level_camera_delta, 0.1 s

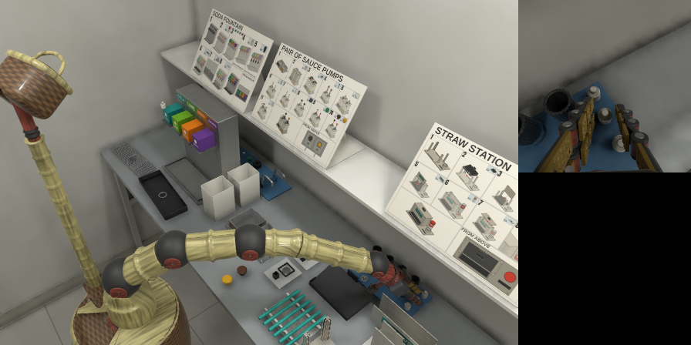R 528 1357 892, 64 77 7, 12 -1 -99, 32. Base. Camera 1398, -1 65 76, 100 2 0

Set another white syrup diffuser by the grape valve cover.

R500500500500500500484 B500500500
